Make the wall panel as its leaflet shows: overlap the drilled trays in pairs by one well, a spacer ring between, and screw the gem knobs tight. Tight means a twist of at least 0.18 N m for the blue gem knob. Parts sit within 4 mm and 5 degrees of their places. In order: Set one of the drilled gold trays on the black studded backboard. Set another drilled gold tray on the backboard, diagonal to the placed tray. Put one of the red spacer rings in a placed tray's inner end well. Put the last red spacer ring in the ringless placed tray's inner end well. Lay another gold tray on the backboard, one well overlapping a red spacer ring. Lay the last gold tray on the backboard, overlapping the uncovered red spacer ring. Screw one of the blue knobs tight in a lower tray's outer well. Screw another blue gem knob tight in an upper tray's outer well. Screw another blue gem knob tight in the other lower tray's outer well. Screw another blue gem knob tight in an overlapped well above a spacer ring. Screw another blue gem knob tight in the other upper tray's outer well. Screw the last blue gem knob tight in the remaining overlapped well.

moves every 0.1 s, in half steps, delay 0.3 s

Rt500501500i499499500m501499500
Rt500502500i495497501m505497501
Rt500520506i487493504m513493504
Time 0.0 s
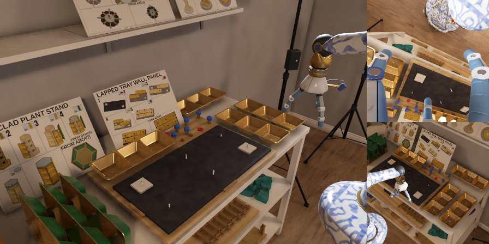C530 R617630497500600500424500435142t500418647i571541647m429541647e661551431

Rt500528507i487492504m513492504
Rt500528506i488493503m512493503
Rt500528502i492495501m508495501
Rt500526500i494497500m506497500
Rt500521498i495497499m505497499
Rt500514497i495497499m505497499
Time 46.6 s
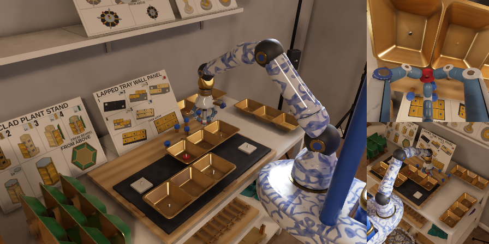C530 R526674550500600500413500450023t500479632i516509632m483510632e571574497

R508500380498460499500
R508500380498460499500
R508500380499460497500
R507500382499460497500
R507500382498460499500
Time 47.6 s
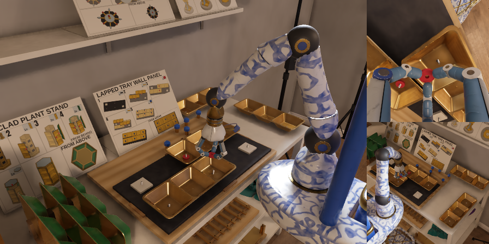C530 R529675488500600501469501405023t500479632i517508632m483509632e586557471

R500510500
hold
hold
hold
R501502503497500501500
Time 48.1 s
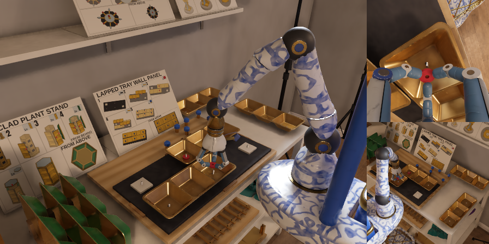C530 R529681482501600500474500403023t500479632i517508632m483509632e583558470

R502508501496500500500
R504510502496500500500
R504510502496500500500
R504510502494500499500
R504512502494500499500
R502512501496500500500e489504504
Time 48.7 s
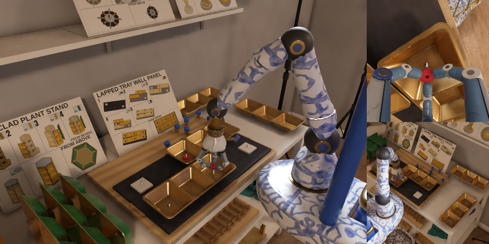C530 R529682483500600498474498403023t500479632i517508632m483509632e582559471

R502510501496500500500e490504502
R502510501
R501512503
R502512501
R500510500
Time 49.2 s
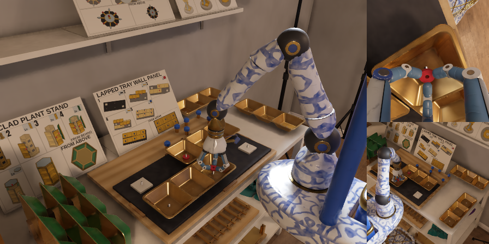C530 R530685483501600493474493404023t500479632i517508632m483509632e580560473

R500510500
R500510500
R500512500
R500510500
R500508500
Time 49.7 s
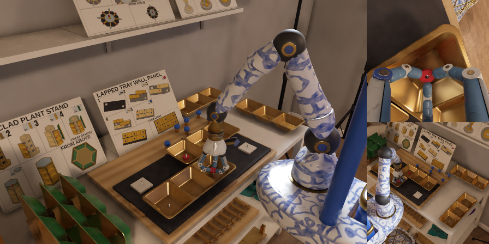C530 R530688483501600492474493404023t500479632i517508632m483509632e578561474

hold
hold
hold
Rt500502499i498499499m501498499
Rt500499500i499500500m501500500
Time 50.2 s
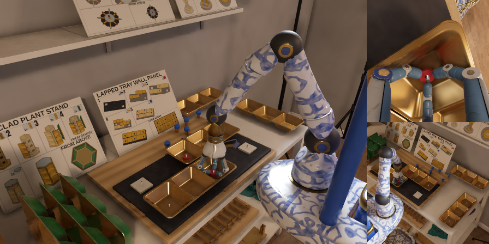C530 R530690483501600493474493404023t500479632i517508632m483509632e576562475

Ri501500500m499501500
Rt500498500i502501500m498501500
Rt500497500i503501500m497501500
Rt500496500i503502500m497502500
Rm497502500
Rt500496501m496503501
